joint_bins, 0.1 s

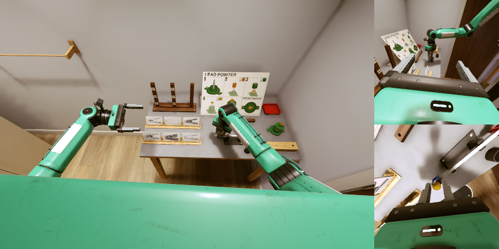R joints 28 14 -38 70 27 -86 59, 596 -169 99, 0 -1 -100, -50 -87 1, 31. L joints 9 40 -16 86 128 -75 83, 521 248 329, 8 -99 -7, -100 -8 -6, 110. Torso joints 884. Base. Camera 125 5 911, 54 3 -84, 6 -100 0

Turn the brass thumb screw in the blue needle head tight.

131 132 119 129 135 131 92 71 128 128 128 128 128 128 128 255 128 128 128 128
